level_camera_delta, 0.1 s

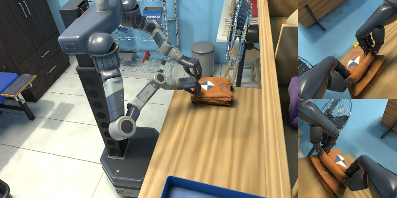R 139 845 1006, 44 89 9, 87 -45 20, 3, tips 16 36 125, 19 55 127, 3 52 126, -13 47 122, -27 49 109. L 162 845 1123, 37 89 -26, -73 45 52, 2, tips 16 -35 125, 21 -53 126, 4 -52 126, -13 -47 122, -27 -49 109. Base. Camera 922, -8 65 76, 99 12 0

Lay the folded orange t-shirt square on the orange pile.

R500501499500501499497t501523491i500482493m501493496r500499500l500501500 L500501500501500499498t501475490i498515494m501507496r500500500l500499500 B500500500
